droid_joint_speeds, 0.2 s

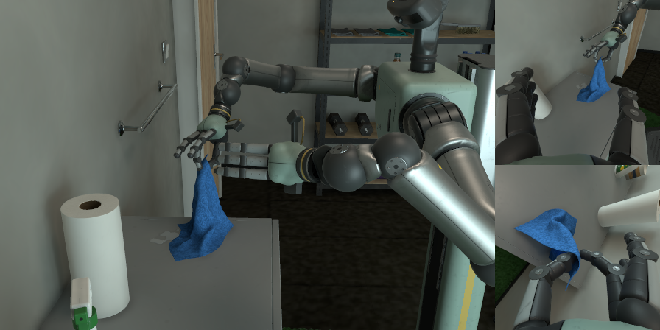R joints 87 23 -73 89 -60 2 102, 621 103 1039, 23 68 -69, 50 53 69, 0, tips 0 -7 143, 23 77 146, 0 10 145, -23 78 145. L joints -18 64 60 115 -66 32 146, 480 398 1172, 67 -71 -23, -74 -62 -27, 126, tips 0 76 145, 23 -74 147, 0 -74 147, -23 -74 147. Torso joints 668. Camera 451 1320 1527, 4 -93 -37, -100 -4 0

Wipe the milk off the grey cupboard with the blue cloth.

[0.13, -0.29, 0.11, -0.28, -0.06, -0.34, 0.63, 1.00, 0.000, 0.005, -0.003, 0.000, 0.000, 0.000, 0.000, -0.010, -0.009, 0.000, 0.000, 0.000, 0.00, 0.00, 0.00, 0.00, 0.00, 0.00, 0.00, 0.00, 0.000, 0.000, 0.000, 0.000, 0.000, 0.000, 0.000, 0.000, 0.000, 0.000, 0.000, 0.000, 0.000]
